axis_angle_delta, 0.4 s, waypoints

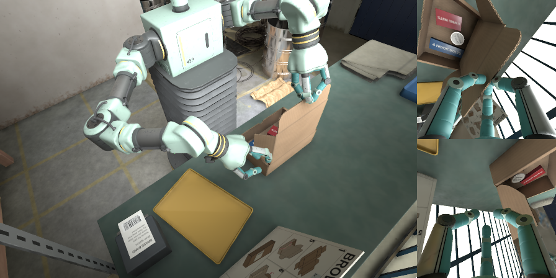R 626 -154 954, 35 64 -69, -38 77 52, 30, tips 0 -23 147, 20 12 147, -20 12 147. L 611 40 1065, 37 0 -93, 47 86 19, 0, tips 0 9 143, 8 -5 143, -6 0 141. Base. Camera 838 -431 1503, -54 31 -78, 59 80 -10

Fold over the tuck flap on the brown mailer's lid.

right position: 0.0 0.0 0.0; gripper: 3.0; thumb: 0.0 0.0 0.0; index: 0.0 0.0 0.0; middle: 0.0 -0.1 0.0
left position: -2.1 0.1 -0.8; rotation: -0.02 -1.00 0.00 19.2; gripper: 1.8; thumb: 0.0 -1.8 -1.3; index: -2.7 1.6 -2.2; middle: 2.3 1.1 -1.9
base: 0.0 0.0 0.0
